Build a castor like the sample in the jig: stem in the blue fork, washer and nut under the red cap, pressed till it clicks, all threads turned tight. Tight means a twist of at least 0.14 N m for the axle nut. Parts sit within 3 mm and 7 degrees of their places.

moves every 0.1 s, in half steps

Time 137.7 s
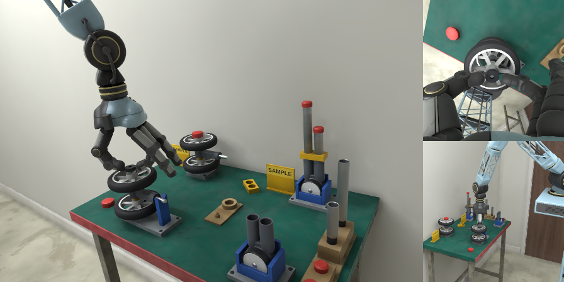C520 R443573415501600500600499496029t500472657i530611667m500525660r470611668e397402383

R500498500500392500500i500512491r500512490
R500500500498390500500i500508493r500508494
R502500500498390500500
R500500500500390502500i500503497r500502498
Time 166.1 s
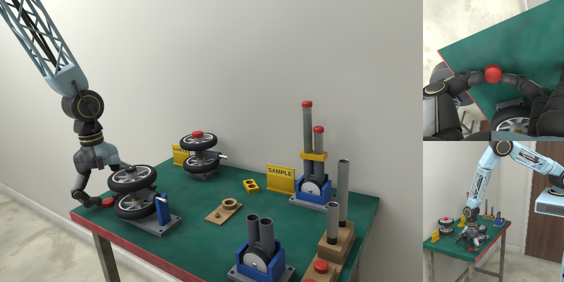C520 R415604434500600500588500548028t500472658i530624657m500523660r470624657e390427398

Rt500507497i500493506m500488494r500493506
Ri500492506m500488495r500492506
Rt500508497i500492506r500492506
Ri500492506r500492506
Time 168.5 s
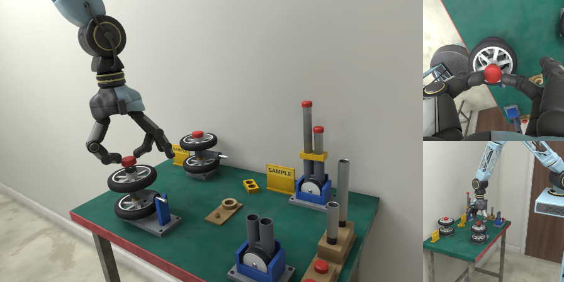C520 R443566415500600500588500548027t500472658i530594677m500523660r470594676e403395378

hold
hold
R500502500
R500506500
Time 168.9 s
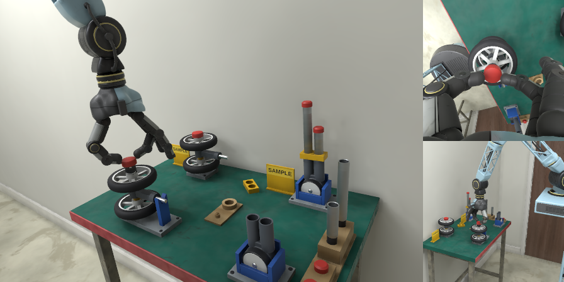C520 R443566415500600500588500548027t500472658i530594677m500523660r470594676e403395378

R500508500
R500510500
R502508500
R502508498
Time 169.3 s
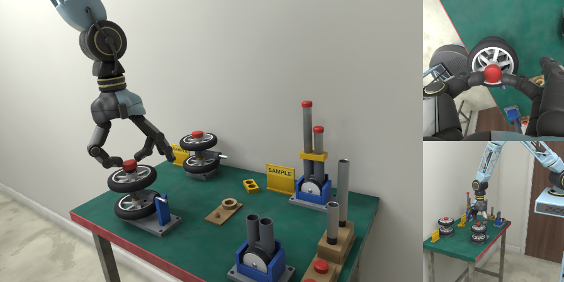C520 R443568415500600500588500548027t500472658i530594677m500523660r470594676e404397379

R500508500
R500508500
R500508500
R500508500
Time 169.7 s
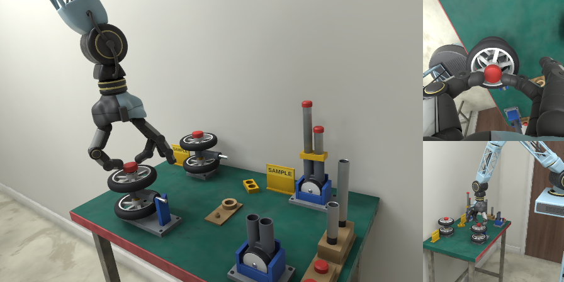C520 R443570415500600500588500548027t500472658i530594677m500523660r470594676e405398380

R500506500t500504498m500494497
Rt500500499m500499500
Rt500499500m500501500
hold
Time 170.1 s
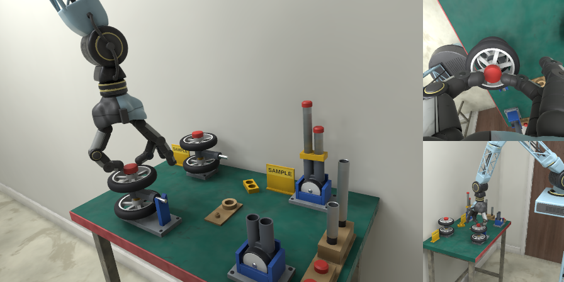C520 R443571415500600500588500548028t500472658i530594677m500523660r470594676e405398380

Rt500498500m500502500
Rt500497500i500511494m500504500r500511494
Rt500498500i500517491m500504500r500520489
Rt500499500i500517491r500520489
Ri500516489r500515490
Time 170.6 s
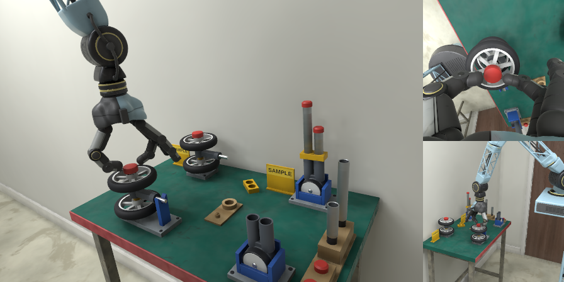C520 R443571415500600500588500548034t500470658i530609669m500527660r470611668e405398380

Ri500514489r500512491
Rt500501500i500512491r500509492
Rr500507494
Ri500504497
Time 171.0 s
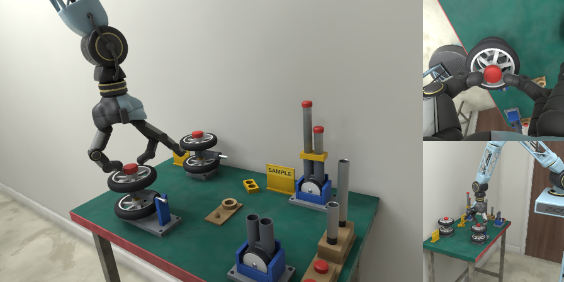C520 R443571415500600500588500548034t500470658i530622659m500527660r470622659e405398380

hold
Rr500501499
R500496500
R498486498
R498482498t500503500m500496500
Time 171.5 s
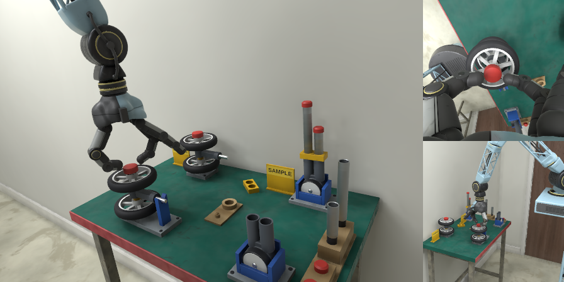C520 R443570415500600500588500548034t500470658i530625657m500527660r470624657e404397380

Rt500505500m500495500
R500498500m500495500
Rm500495500
Rt500503500m500495500
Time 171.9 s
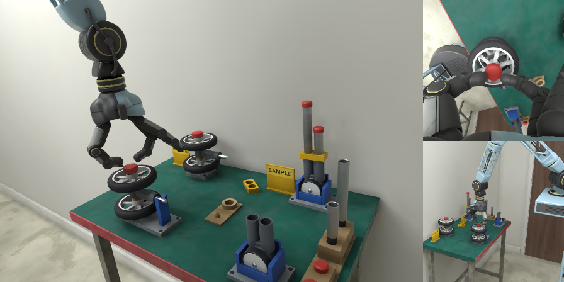C520 R442569415500600500588500548024t500475658i530625657m500522660r470624657e404397379

Rm500495500
Rt500503500m500495500
Rt500504500m500495500
Rt500504500m500495500
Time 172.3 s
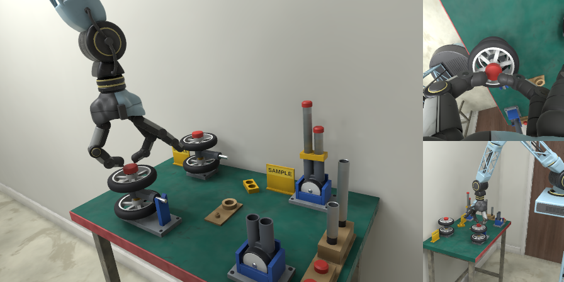C520 R442569415500600500588500548017t500477658i530625657m500517660r470624657e404397379

Rt500504500m500495500
Rt500504500m500495500
Rt500504500m500495500
Rt500505500m500495500
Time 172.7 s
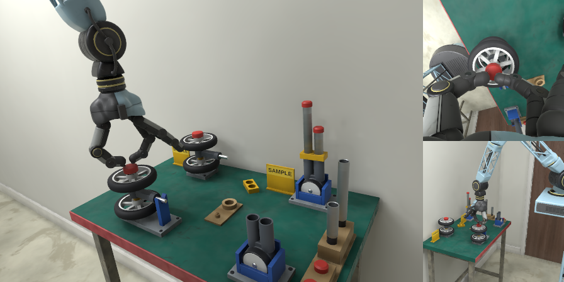C520 R442569415500600500588500548006t500482658i530625657m500511660r470624657e404397379

Rt500505500m500496500
Rt500505500
Rt500505500
Rt500505499
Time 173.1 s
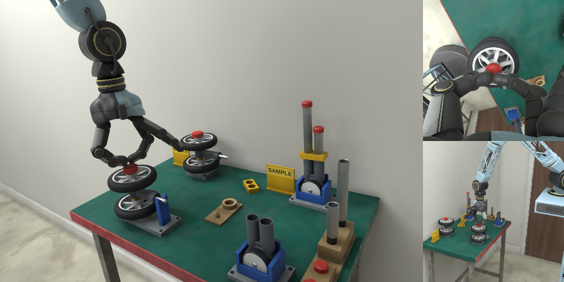C520 R442569415500600500588500548000t500486659i530625657m500508660r470624657e404397379

Rt500501499m500497499
R500504500t500502498i500497503m500496498r500497503
R500508500i500495504r500496504
R502512500i500494505m500496498r500495505
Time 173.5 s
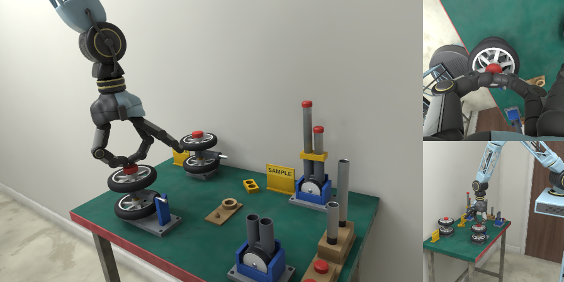C520 R442569415500600500588500548000t500487658i530622659m500507660r470623659e404397379

R502514500i500495504r500493506
R500514500t500504498i500494504m500493496r500493506
R498518500t500509495i500494504m500486491
R498522500t500513492i500492506m500479486r500494504
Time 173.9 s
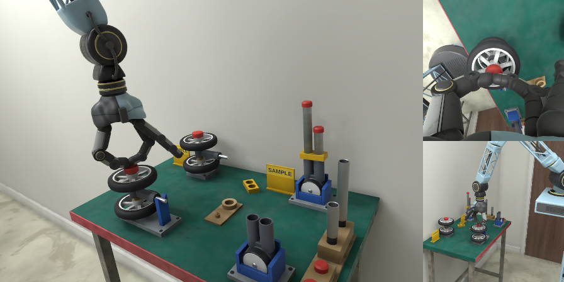C520 R443570415500600500588500548000t500488657i530616664m500506659r470616664e405398380

R500524498t500513493i500492505
R502522498t500512495i500492505m500480489r500495503
R502524500i500492505r500492505
R500524500i500492505r500492505
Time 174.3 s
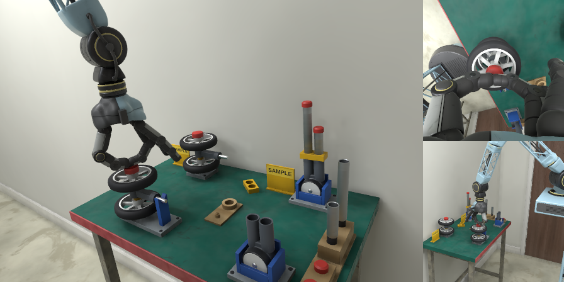C520 R443571415500600500587500548000t500489654i530606670m500506656r470609669e406398381

Ri500492505r500492505
Rr500494503
Ri500496502r500495502
Rr500496502
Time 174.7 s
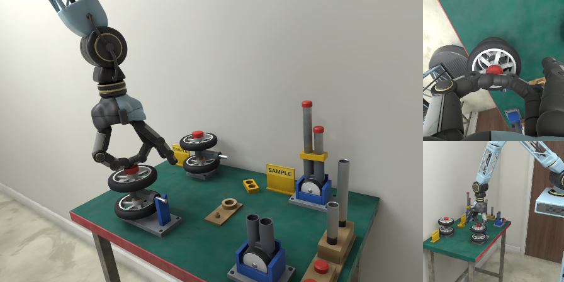C520 R442571415500600500587500548000t500489654i530598675m500506656r470600674e406398381

R502514500t500508497i500502499m500484492r500501500
R502494500t500496501i500513492m500500499r500512493
R500466500t500483503i500521487m500519503r500516490
R500434500t500481503i500518488m500521502r500516489
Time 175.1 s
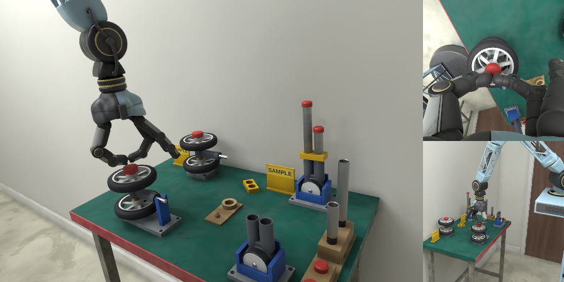C520 R443567415500600500587500548008t500482656i530612667m500513658r470611668e404397379

R498414498t500481504i500515489m500523503r500515488e460450451
R498412498i500510492r500512491e460452449
R500426500e470460455
R500446500e481472467
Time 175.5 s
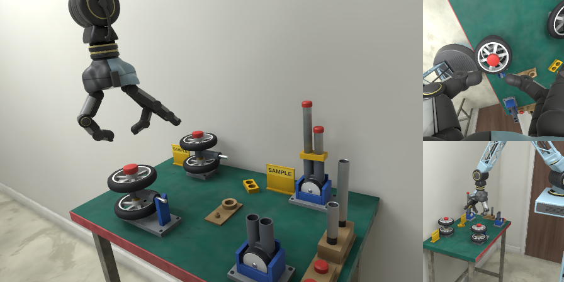C520 R443550415500600501588500548040t500467659i530624658m500531660r470625657e397386368

R500468500t500499500e489486482
Rt500500499e494496494
hold
R502500500
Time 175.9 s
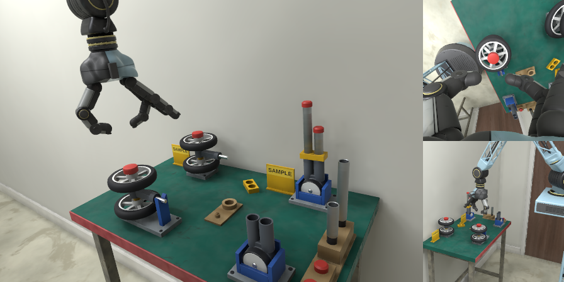C520 R442547415500600500588500548041t500467658i530623658m500531660r470625657e396384366

hold
hold
hold
hold
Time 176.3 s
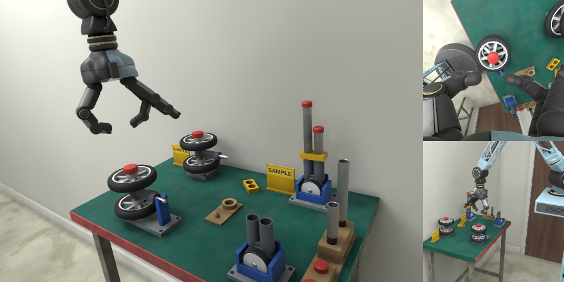C520 R443547415500600500588500548041t500467658i530623658m500531660r470625657e396384366

hold
hold
hold
hold
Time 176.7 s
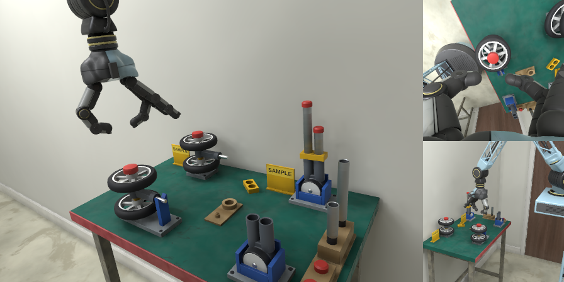C520 R443547415500600500588500548041t500467658i530623658m500531660r470625657e396384366

done
